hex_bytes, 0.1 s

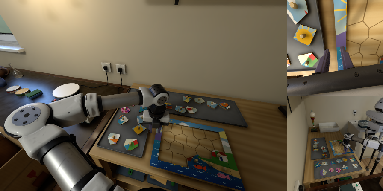R 55 485 332, 0 100 -1, 100 -1 -8, 27. Base. Camera 561, 0 62 78, 100 0 0

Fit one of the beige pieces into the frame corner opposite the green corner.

889720823800800800C0A800800800
